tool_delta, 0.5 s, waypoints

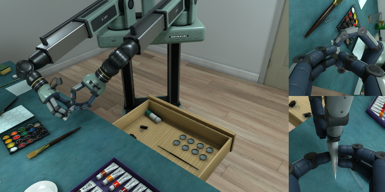R -322 556 731, 67 65 -36, -11 -39 -91, 8, tips 0 -18 129, 12 8 130, -12 7 130. L -295 519 748, -74 65 -19, -67 -74 5, 1, tips 0 10 145, 12 -8 147, -12 -8 146. Camera 734, -3 55 83, 100 5 0

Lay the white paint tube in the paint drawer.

R500500500500500500492t500506497i500495497m500495498 L497498500500500631499t500495498i500503499m500505498
